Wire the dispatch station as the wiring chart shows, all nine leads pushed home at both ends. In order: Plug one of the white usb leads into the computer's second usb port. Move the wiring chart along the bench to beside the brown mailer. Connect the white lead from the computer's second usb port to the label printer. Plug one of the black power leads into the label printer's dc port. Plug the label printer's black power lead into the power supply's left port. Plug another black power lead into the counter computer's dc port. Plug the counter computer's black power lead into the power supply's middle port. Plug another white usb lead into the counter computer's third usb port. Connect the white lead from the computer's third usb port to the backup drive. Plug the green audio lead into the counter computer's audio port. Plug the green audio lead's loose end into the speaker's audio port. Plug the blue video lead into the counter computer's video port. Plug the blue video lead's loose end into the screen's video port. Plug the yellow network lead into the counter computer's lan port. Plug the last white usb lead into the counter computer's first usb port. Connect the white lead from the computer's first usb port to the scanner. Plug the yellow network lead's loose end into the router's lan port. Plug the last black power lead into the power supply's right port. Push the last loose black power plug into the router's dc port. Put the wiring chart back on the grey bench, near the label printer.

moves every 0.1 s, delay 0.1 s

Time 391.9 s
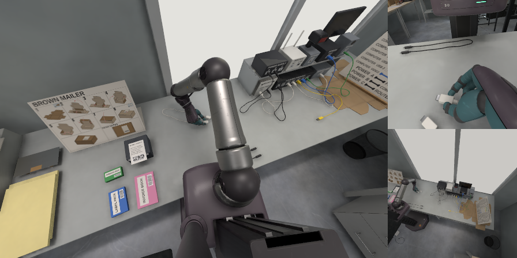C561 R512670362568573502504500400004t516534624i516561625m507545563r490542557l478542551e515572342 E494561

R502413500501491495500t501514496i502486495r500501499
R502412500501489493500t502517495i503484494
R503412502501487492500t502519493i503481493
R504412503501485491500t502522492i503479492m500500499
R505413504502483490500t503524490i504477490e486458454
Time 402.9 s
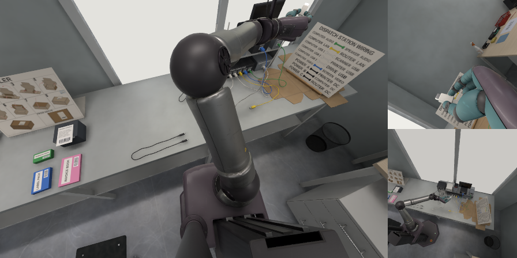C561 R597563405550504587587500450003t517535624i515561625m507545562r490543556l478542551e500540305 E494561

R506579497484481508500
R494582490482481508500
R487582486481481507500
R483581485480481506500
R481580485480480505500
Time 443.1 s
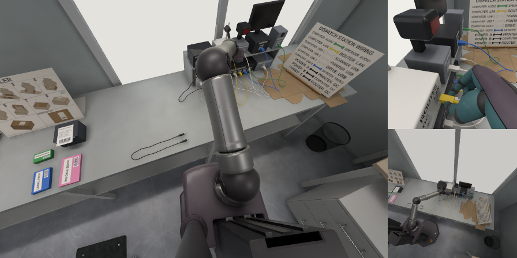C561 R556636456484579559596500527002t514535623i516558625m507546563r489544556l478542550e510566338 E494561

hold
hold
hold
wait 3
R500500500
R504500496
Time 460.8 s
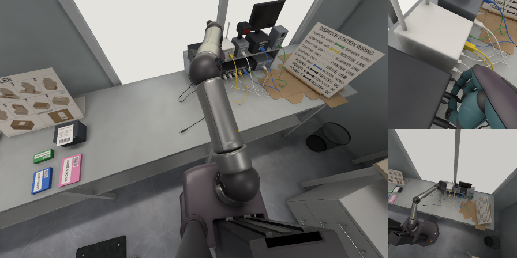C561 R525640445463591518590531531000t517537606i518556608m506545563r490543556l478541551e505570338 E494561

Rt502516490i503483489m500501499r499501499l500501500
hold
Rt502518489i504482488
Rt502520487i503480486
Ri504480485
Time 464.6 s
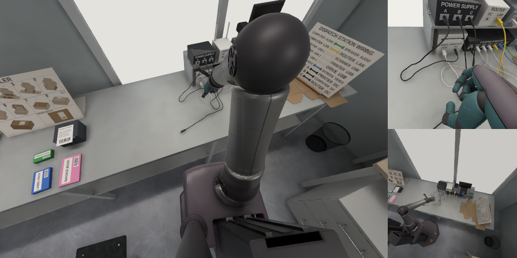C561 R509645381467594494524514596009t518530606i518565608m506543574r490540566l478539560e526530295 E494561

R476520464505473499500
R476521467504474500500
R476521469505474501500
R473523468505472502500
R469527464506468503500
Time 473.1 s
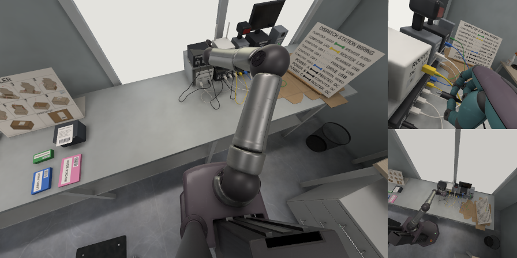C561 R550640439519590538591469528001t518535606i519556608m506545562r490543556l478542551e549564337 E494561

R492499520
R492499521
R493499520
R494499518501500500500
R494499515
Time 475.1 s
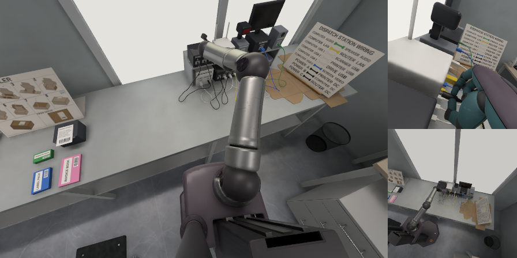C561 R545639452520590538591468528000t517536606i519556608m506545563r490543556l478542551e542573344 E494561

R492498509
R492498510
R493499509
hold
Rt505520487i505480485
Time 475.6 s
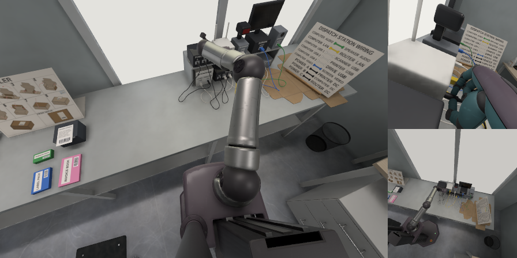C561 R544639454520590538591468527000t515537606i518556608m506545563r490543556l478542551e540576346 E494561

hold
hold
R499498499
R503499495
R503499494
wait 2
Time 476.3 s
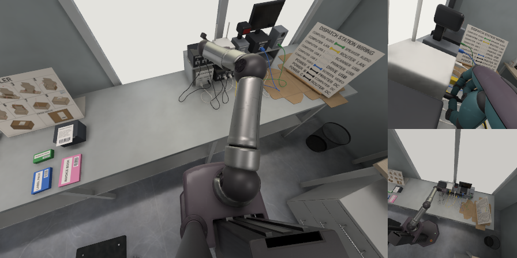C561 R545639453519590539591469528000t517536606i519556608m506545563r490543556l478542551e542574344 E494561

R501498496t503518489i504482488
Rt503520487i505480486
hold
R501499498
hold
R501499498
hold
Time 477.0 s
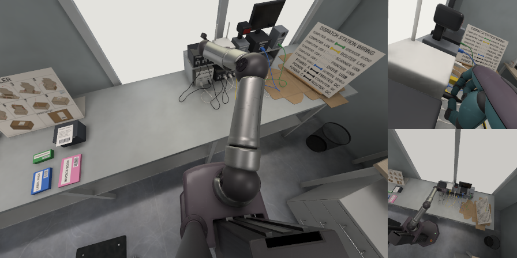C561 R545639452519590538591469528000t517536606i519556608m506545563r490543556l478542551e542574344 E494561

Rt502518489i504483488
Rt501508496i502492496
Rt500499500i500501500
Rt500497500i499503500
Rt500495501i499504500
Rt500492501i499508499m500499504r500500503l501498502
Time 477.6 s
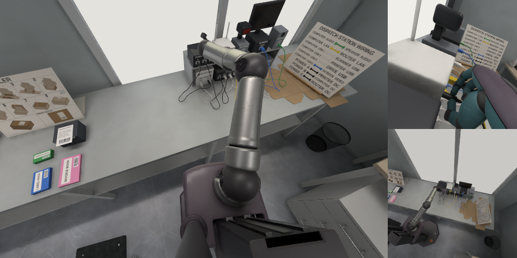C561 R545639452519590538591469528003t517534606i518558609m506545563r490543556l478542551e542574344 E494561

Rm500500506r500499504l500499503
Rt500499499i499504499m500500506r500498507l501498506
Rm500500506l500500504
R504490490i500499500m500499505r500501503l500500502
R510479479500500501500t500499500i500501500m500499504r500500502l500500502
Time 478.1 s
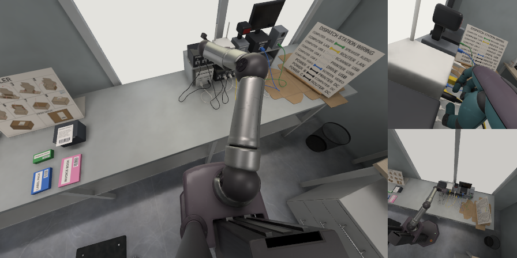C561 R545639452519590538591469528011t517529606i517565608m506544571r490541563l478540557e542573344 E494561

R522466466498500503500r500500502
R534459457496499505500t500497500i500503500r500499503
R547458454492498508500r500500501l501500501
R556461454490497510500r500499501
R547471465491497509500
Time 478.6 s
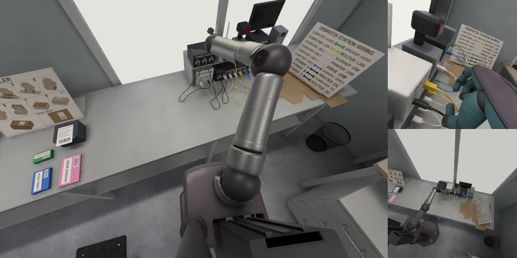C561 R555627439514593535592475530014t517527606i517568608m506544574r490541566l479540559e555557330 E494561

R530482478l500499501
hold
hold
hold
hold
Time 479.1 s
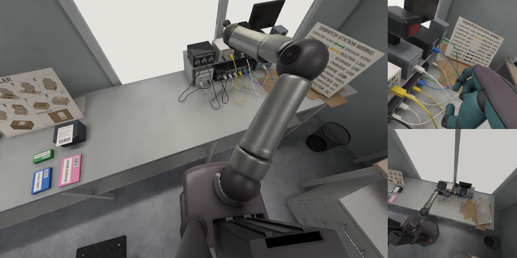C561 R564622432507596529593483534015t517526606i517568608m506544574r490540566l478539560e560553324 E494561

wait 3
R499499499
hold
hold
Rt500499501i500501501
Rt500495507i498506509
Rt501483516i497520516
Rt499471516i498531514
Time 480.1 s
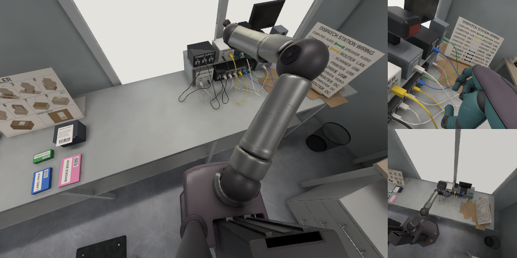C561 R564621432507596529593483534025t518520614i515576618m506544574r490540566l478539560e560553324 E494561

Rt499468509i500526507
Rt498479502
Rt498490499i500506499
Rt499497499i500503499
hold
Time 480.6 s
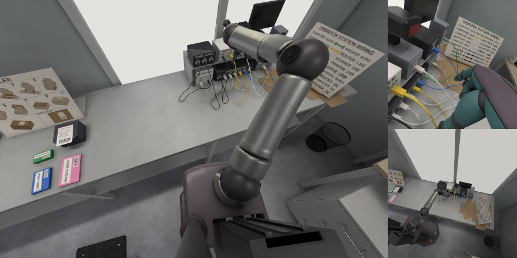C561 R564621432507596529593483534070t515489623i515604624m506544574r490540566l478539560e560553324 E494561

R508496495498499502500t500509501i500490501
R526489485495498506500t500516501i500488501
R546481475491496510500t500515501i500486501
R561475467488495512500t500512500i500489500
R568472463486494513500t499513500i500488500
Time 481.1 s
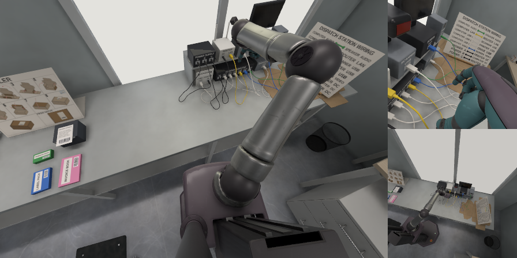C561 R577617425497598520592495538044t515506624i515586626m506544574r490540566l478539560e566550317 E494561

R570471461485493513500t500514500i500489500
R570471460484493514500t500512500i500489500
R570471460484492514500t500501500i500497500
R569471460484492513500t500512498i501486498m500500499r500501498l501500499
R568472461484491512500t500502500i500496500m500500501r500501500l501500500
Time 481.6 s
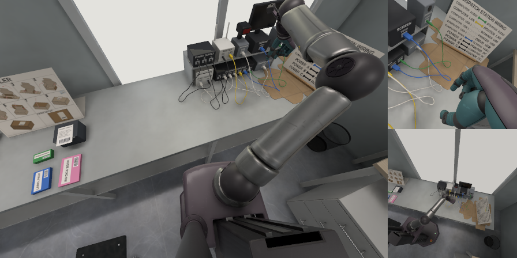C561 R600607412481598500588517544025t515519624i515574625m506544574r490540566l479539559e580552308 E494561

R563474464485491511500t500503500i500498500
R553479469488493510500m500500501r500500501
R540484476491494508500
R523490484
R511494491497498502500
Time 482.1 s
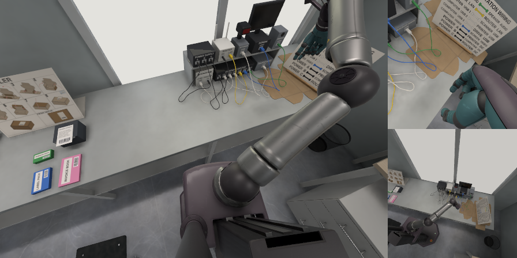C561 R619599400470594484581534548021t515522624i515572625m506543574r490540566l479539560e585560311 E494561

hold
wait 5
R498499499
hold
hold
hold
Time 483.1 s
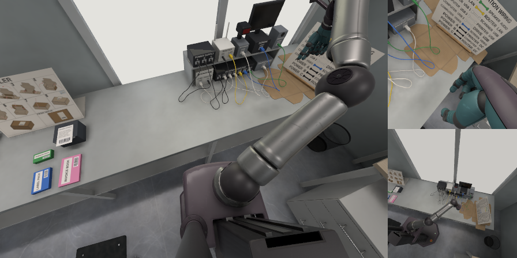C561 R620599400469594482580535548021t515522624i515572625m506543574r490540566l479539560e585561312 E494561

hold
B502495501
B505485501
B509471500
B513458499
B516448500
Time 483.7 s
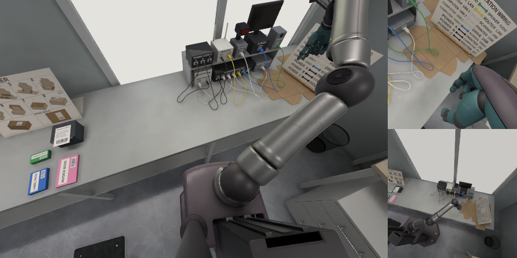C561 R620598400470594482580535548021t515522624i515572625m506543574r490540566l479539560e589561313 E494561

B518441500
B519437500
B519436500
B518439500
B516445500
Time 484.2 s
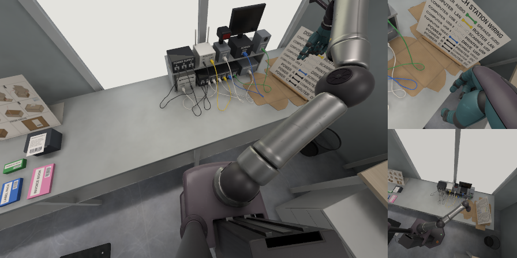C561 R620599400469593482580535548021t515522624i515572625m506543574r490540566l479539560e588561313 E494561

B514454500
B511464500
B507477500
B503489500
B504493500
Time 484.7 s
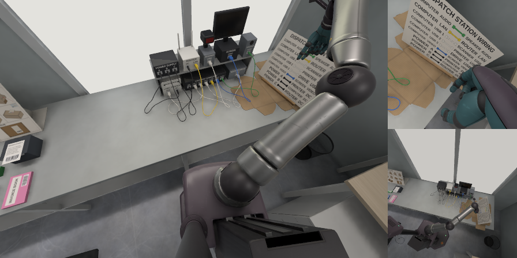C561 R619599399469593482580536548021t515522624i515572625m506543574r490540566l479539560e584560311 E494561

B511487499
B519476499
B526465499
B532456499
B537450498
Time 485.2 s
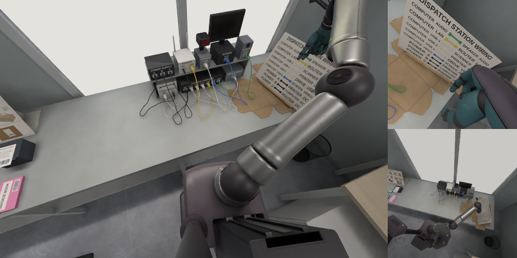C561 R620598400470594482580535548021t515522624i515572625m506543574r490540566l479539560e588561314 E494561

B539446498
B540445499
B539447499
B537451499
B533456498
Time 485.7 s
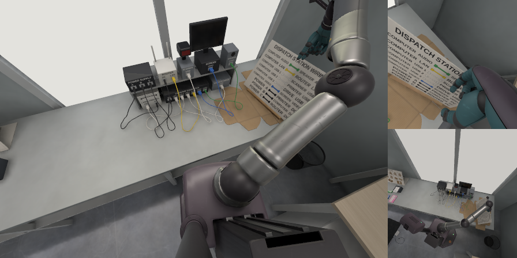C561 R620599400469593482580536548021t515522624i515572625m506543574r490540566l479539560e587561313 E494561

B527463499
B520472499
B513482500
hold
hold
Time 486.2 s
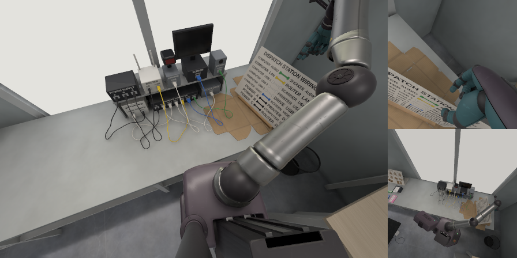C561 R620599399469593482580536548021t515522624i515572625m506543574r490540566l479539560e584560310 E494561

hold
hold
hold
hold
hold
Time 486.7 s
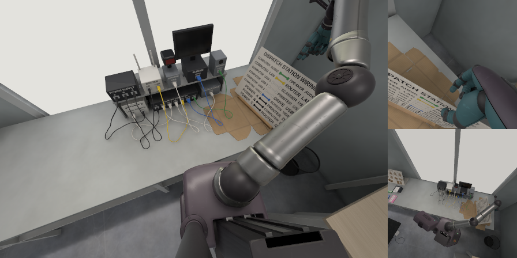C561 R620599400469593482580535548021t515522624i515572625m506543574r490540566l479539560e585561312 E494561

R499500499
R499508501
R499516503500499499500
R498516503
hold
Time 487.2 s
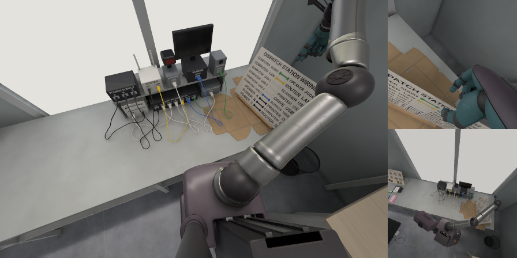C561 R620602401470594482580535549021t515522624i515572625m506543574r490540566l479539560e586561312 E494561

hold
R499501499
hold
hold
hold
hold
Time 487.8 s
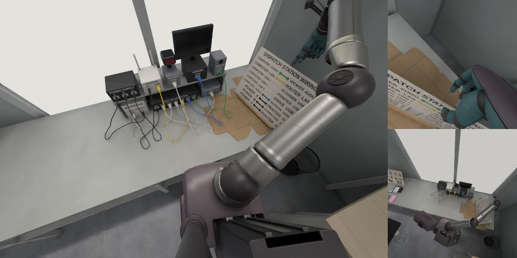C561 R620604401470594482580535549021t515522624i515572625m506543574r490540566l479539560e586562311 E494561

R499499498
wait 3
R496511500
R493524500501499500500
R490533499
R489533497
R492524496
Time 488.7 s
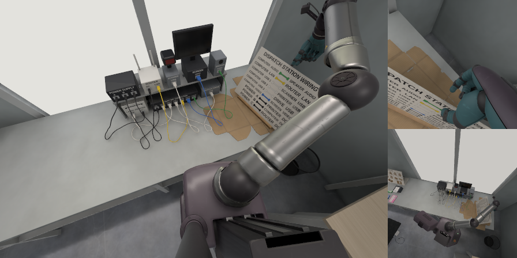C561 R618612401470594482580535550021t515522624i515572625m506543574r490540566l479539560e588562309 E494561

hold
hold
Rt500505500i500495500
hold
Rt500505500i500495500
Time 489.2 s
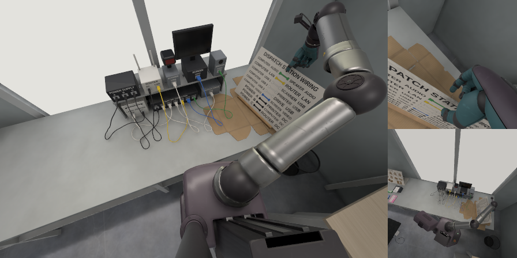C561 R617615400470594482580535550016t515525624i515568625m506543574r490540566l479539560e589561307 E494561

Rt500504500i500495500
Rt500504500i500495500
Rt500504500i500495500
Rt500504500i500495500
Rt500504500i501495500
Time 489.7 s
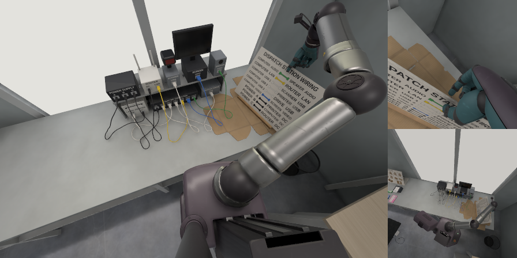C561 R617615400470594482580535550007t515530624i516562626m506543574r490540566l479539560e589561307 E494561

Rt500504500i501495500
Rt500504500i501494500
Rt500504500i500495500
Rt499500500i500494500
R499499499t500503499i500497499
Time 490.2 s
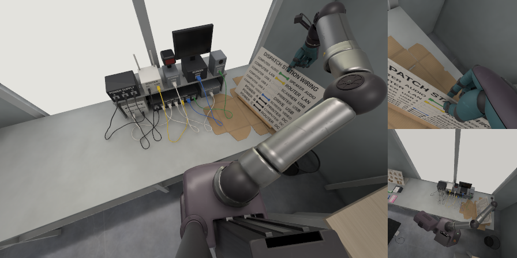C561 R617615400470594482580535550000t515535625i516554626m506543574r490540566l479539560e589561307 E494561

Rt501512496i502489495m500500498r500500498l500500498
Rt502522491i503482490m500500497r500500497l500500497
Rt503527488i505476487m500500497
Rm500500497r500500497l501500497
Rm500500497r500500497
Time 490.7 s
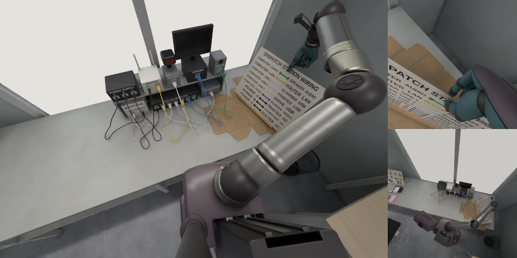C561 R617615400470594482580535550000t516538623i518551624m506544571r490540563l479539557e589561307 E494561

Rm500500497l501501498
Rm500500497r500500497l500501498
hold
Rm500500497r500501497l500500498
hold
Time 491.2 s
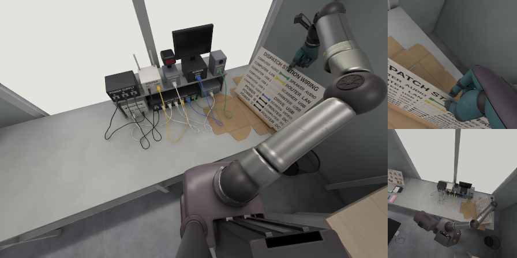C561 R617615400470594482580534550000t515538623i517551624m507544567r490540559l479540553e589561307 E494561

Rm500500497r500501498l500501498
hold
R500498498
Rm500501498r499501499l500501499
hold
hold
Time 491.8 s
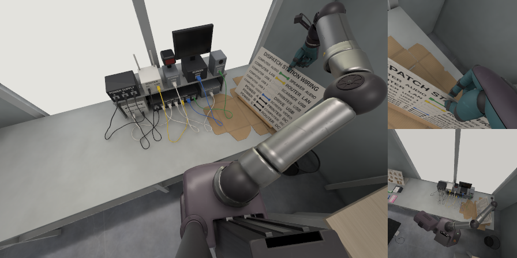C561 R617615400470594482580534550000t515538623i517551624m507545563r490542556l478542551e589561307 E494561

hold
R486491492502500496500
R474484484505500491500
R461473476508499487500
R456464472509499486500
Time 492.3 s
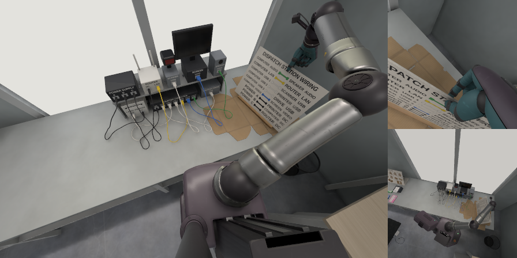C561 R612612397477596486582527551000t515538623i517551624m507545562r490542556l478542551e587554300 E494561

R461453473507499489500
R470446475504498493500
R485442473502496496500
R498442469501493499500
R510445463500489500500
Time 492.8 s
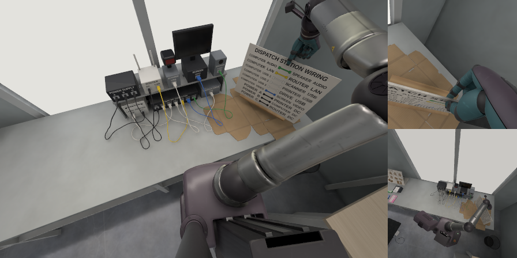C561 R602594388488599492582515555000t513538623i517550624m507545562r490542556l478542551e577540285 E494561

R517448459500485500500t507524489r500501499
R516451457500479500500e495491461
R511455456500473500500e499495459
R500461459500468500500e508502460
R489468463500464500500e521512462
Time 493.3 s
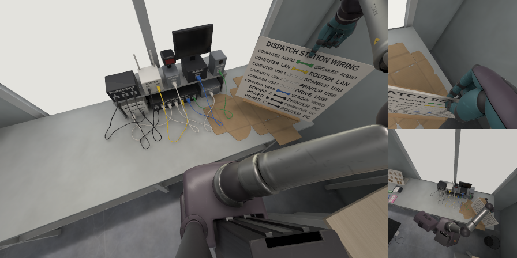C561 R607575371491599488560515578000t514538623i517550624m507545562r490543556l478542551e576537271 E494561

R476475469499463500500e530520467
R464481475500462500500e536526475
R451487481500463501500e540532486
R441491487500465501500e543538498
R435495492500468501500e540537510
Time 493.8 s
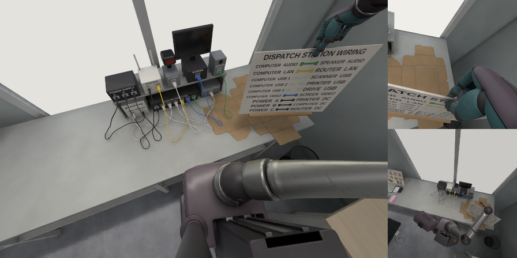C561 R592569363497599486517515597000t514538623i517550624m507545562r490543556l478542551e589547261 E494561

R433497496500471500500e533532519
R432500498500473500500e524525525
R433501500499475500500e517519528
R439502500499478500500e512515528
R449501500499482500500e508511526
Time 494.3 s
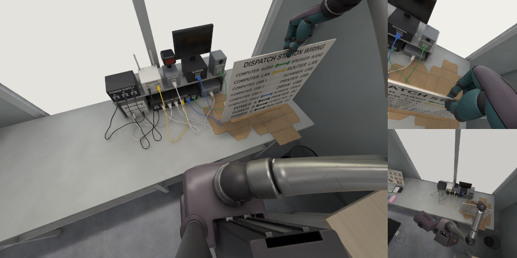C561 R570570362502599485486515598000t514538623i517550624m507545562r490543556l478542551e598556269 E494561

R466500500500488500500t507525489e505507518
R481499499e502504510
Re501502504
hold
hold
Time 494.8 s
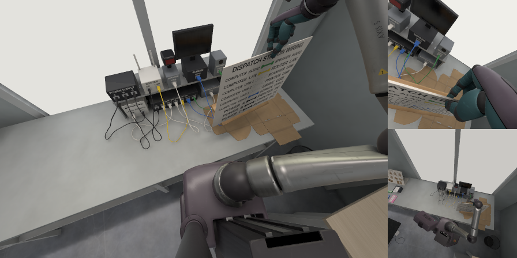C561 R561570363504599486475515596000t514538623i517550624m507545562r490543556l478542551e600558274 E494561

hold
hold
R499498499
R499499499
R498499500
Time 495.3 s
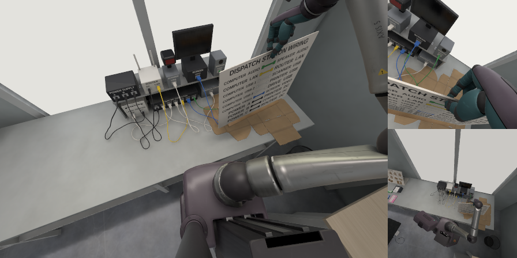C561 R561570363504599486476515596000t515538623i517551624m507545562r490543556l478542551e600558274 E494561

hold
hold
hold
hold
B498503500
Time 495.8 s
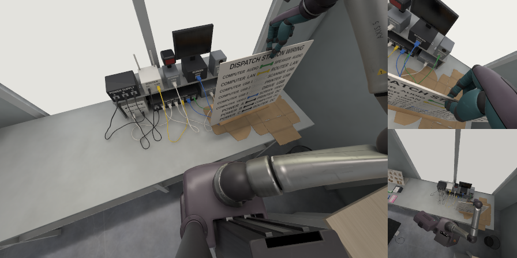C561 R561571363504599486476515596000t515538623i517550624m507545562r490543556l478542551e600558274 E494561

Rt508525489i505478488 B493509500
B485519500
R497497496500500500500 B477529501
B471539501
B466546501
